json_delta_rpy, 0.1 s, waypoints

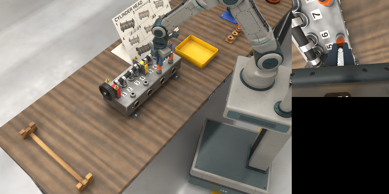R 532 65 189, -1 0 -100, -83 55 0, 11. Base. Camera 246 1096 1312, 20 -57 -80, -94 -33 0

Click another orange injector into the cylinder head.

{"arm": {"position": {"x": 0.1, "y": 0.0, "z": -0.1}, "rotation": {"roll": 0.2, "pitch": 0.3, "yaw": 0.1}, "grip": 0.21}}
